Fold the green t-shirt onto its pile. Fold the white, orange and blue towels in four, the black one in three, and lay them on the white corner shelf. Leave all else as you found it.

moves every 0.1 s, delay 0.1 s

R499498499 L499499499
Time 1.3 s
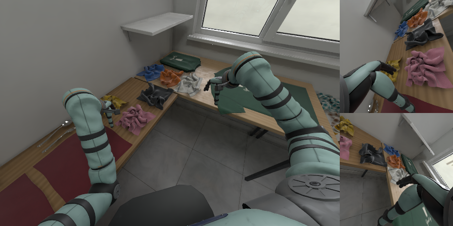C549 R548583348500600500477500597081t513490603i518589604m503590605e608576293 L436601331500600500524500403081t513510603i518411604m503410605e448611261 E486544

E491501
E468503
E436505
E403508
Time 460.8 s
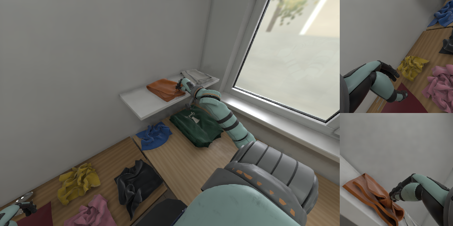C540 R511571384459562567468421552000t512540605i519543606m504540605e586603306 L392618262500600500547500412036t513485604i517436605m503437605e376559173 E460540

R494500486
R493500486500498500500
R493499487500497500500
R492499488500497500500
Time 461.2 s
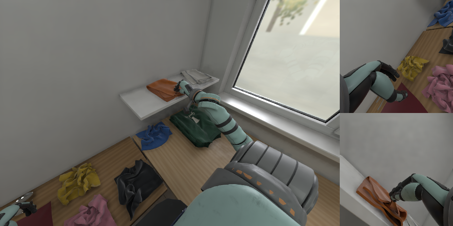C540 R509572379458562567467421552000t512540604i519543606m504540605e585606304 L392618262500600500547500412036t513485604i517436605m503437605e376559174 E460540

R492500488500497500500
R491500488500496500500
R490500488500495500500
R491500490500495500500t500499500i498499500m500502500
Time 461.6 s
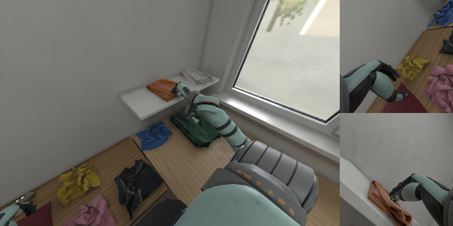C540 R504572374455562564464421550000t512540604i519543606m504540605e584607304 L392618262500600500547500412036t513485604i517436605m503437605e376559174 E460540

R493501491500496500500t500496500i499499500m499502500
R494501493500497500500m499502500
R495501495500497500500
R497500496t500501499
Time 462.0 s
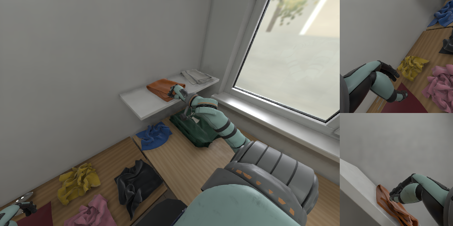C540 R501573370451562562461421548000t512536605i519544606m503541605e584607304 L392618262500600500547500412036t513485604i517436605m503437605e376559174 E460540

Rt500502499i500498499m501500500
Rt500503499i499497499
Rt500504499m500499500
Rt501505499i499496499m500499499
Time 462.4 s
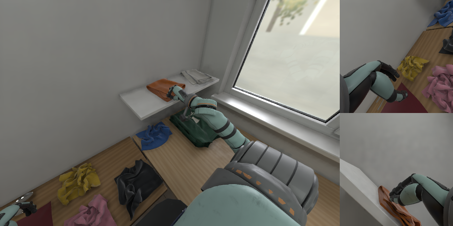C540 R500574369450562561461421548000t512536604i518543606m504542606e584607304 L392618262500600500547500412036t513485604i517436605m503437605e376559174 E460540

hold
Rt500502499i500498499
Rm500499500
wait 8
Rt500503499
Ri501501501
hold
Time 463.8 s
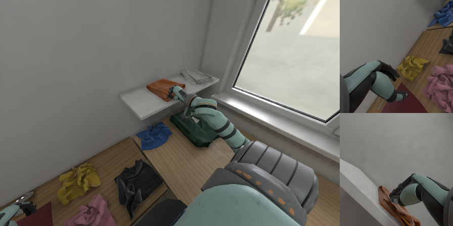C540 R500574369450562561461421548000t511535605i518541605m503541605e584607304 L392618262500600500547500411036t513485604i517436605m503437605e376559174 E460540

hold
Rt500504498i499498499
Rm500499499
Ri500498499
R504497497t500497500i501504501m500505500
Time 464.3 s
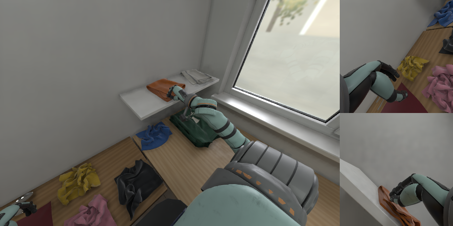C540 R500574369450562561461421548000t512536604i519543605m503541605e584607304 L392618262500600500547500412036t513485604i517436605m503437605e376559174 E460540

R509496494501501501500t500486501i500514501m500515501
R513495493502502502500t500480501i500518501m499518501
R517494494502503502500t500483500i500516499m500514500
R518495499502504501500i499510499m500509500
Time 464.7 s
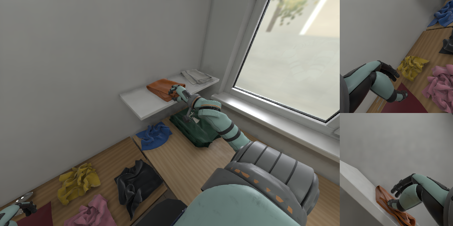C540 R504572367450560563463420547022t512522605i519557606m503556606e587607300 L392619262500600500547500411036t513485604i517436605m503437605e376559173 E460540

R518496505502506501500
R517497508502506501500i499501500
R516498510502506501500t501500501
R515498512501506501500
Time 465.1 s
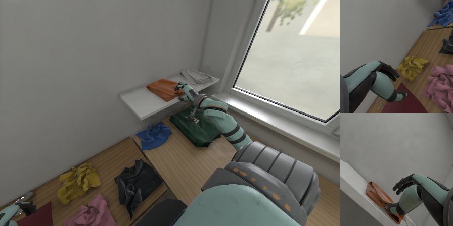C540 R512571370455557568468418547034t512516604i518563606m503562606e589608296 L392618262500600500547500411036t513485604i517436605m503437605e376559174 E460540

R512498512501505501500
R508499510501503500500
R505499508500502500500
R502498504
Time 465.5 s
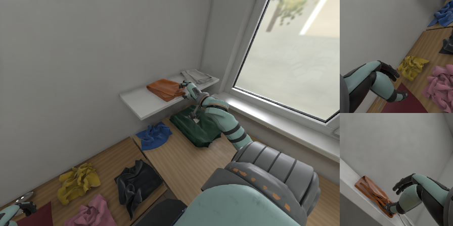C540 R516571375458556572472417548034t512516605i518563606m503562606e588608295 L392618262500600500547500412036t513485604i517436605m503437605e376559174 E460540

R500498501500501500500
hold
hold
R500497500498500499500
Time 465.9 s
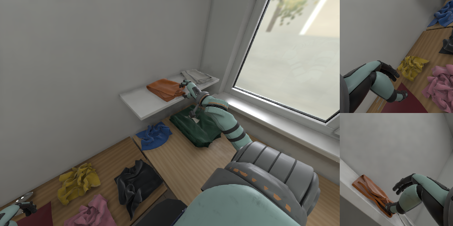C540 R517571376459556572472417549034t512516605i518563606m503562606e588608296 L392618262500600500547500412036t513485604i517436605m503437605e376559174 E460540

R500494501495500497500
R499492502491501495500
R498491503489501494500
R497490504487501493500
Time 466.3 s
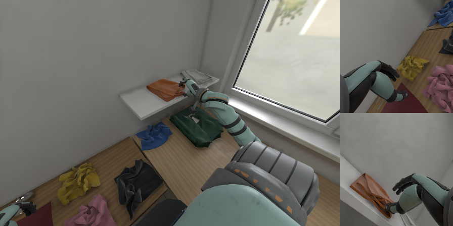C540 R516569377463565566468424557034t513516605i518563606m503563606e589604302 L392618262500600500547500411036t513485604i517436605m503437605e376559174 E460540

R497490505486501492500
R497491505485501491500
R497493505485502491500
R497495505485502492500
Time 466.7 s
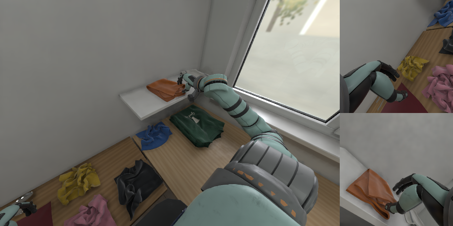C540 R515567379473582550461443572034t513516605i518563606m503563606e592588315 L392618262500600500547500412036t513485604i517436605m503437605e376559173 E460540

R497496505485501492500
R496498506484501492500
R496499507484501492500
R496499506485501492500
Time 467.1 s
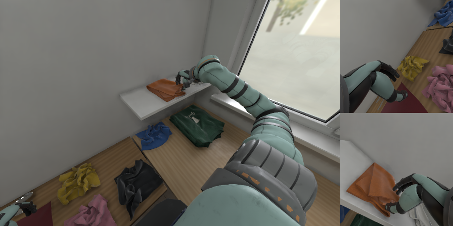C540 R513567381485595529457467584034t513516605i518563606m503563606e592568325 L392618262500600500547500412036t513485604i517436605m503437605e376559173 E460540

R497500505485501493500
R498502504487501494500
R499504502489501494500
R499505501491500496500
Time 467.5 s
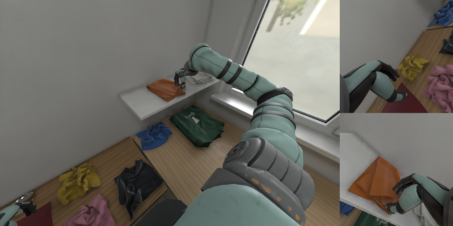C540 R513568383496600508457491590034t513516605i518563606m503563606e589553330 L392619262500600500547500412036t513485604i517436605m503437605e376559173 E460540

R500505500494500497500
R500503499
hold
hold
